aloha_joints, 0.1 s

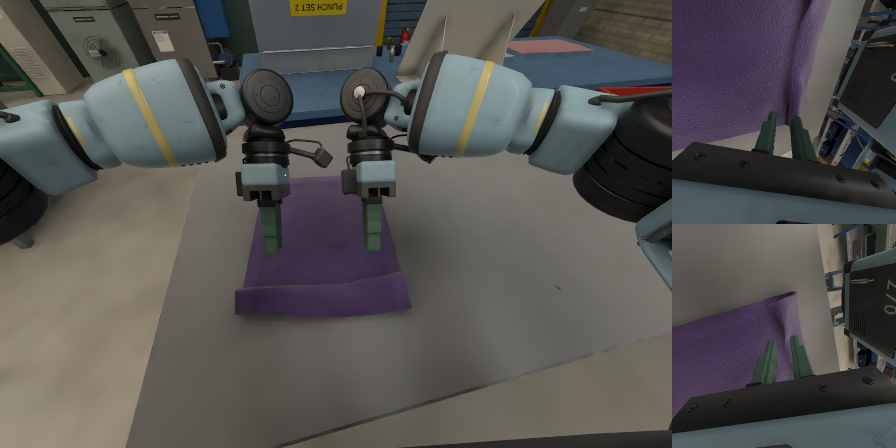R joints 132 17 -97 77 -49 106 -28, 465 -74 73, -61 -1 -79, -79 -1 61, 20. L joints 131 18 -96 77 129 -107 -27, 467 83 73, -61 1 -79, -79 -1 61, 20. Torso joints 281. Base. Head -3 48. Camera 229 -4 380, 67 -3 -74, -5 -100 0
[2.288, 0.316, -1.675, 1.344, 2.254, -1.865, -0.474, 0.18, 2.304, 0.294, -1.701, 1.336, -0.864, 1.845, -0.488, 0.18, 0.281, 0.000, 0.000, 0.000, -0.052, 0.840]

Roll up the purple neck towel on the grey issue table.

[2.289, 0.318, -1.674, 1.348, 2.256, -1.865, -0.470, 0.18, 2.305, 0.296, -1.701, 1.340, -0.862, 1.845, -0.485, 0.18, 0.280, 0.000, 0.000, 0.000, -0.053, 0.840]
